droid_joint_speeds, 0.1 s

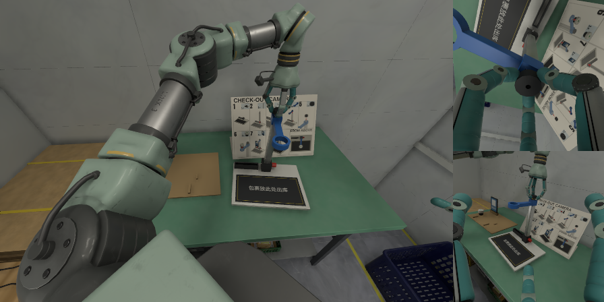R joints 45 36 -11 87 -79 91 -152, 536 -175 346, 8 99 9, 94 -4 -35, 142, tips 0 -82 147, 71 41 147, -71 41 147. L joints 114 30 -105 58 -111 120 80, 611 267 314, 0 -2 -100, -6 100 -2, 27, tips 0 21 145, 18 -11 146, -19 -11 146. Torso joints 355. Base. Head 41 41. Camera 91 55 597, 57 49 -66, 65 -76 0

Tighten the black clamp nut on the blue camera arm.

[0.00, 0.00, 0.00, 0.00, 0.00, 0.00, 0.00, 0.00, 0.000, 0.000, 0.000, 0.000, 0.000, 0.000, 0.000, 0.000, 0.000, 0.06, -0.01, -0.16, 0.00, 0.18, -0.08, -2.00, 0.92, 0.000, 0.000, 0.000, 0.000, 0.000, 0.000, 0.000, 0.000, 0.000, 0.000, 0.000, 0.000, 0.00, 0.00, 0.00]
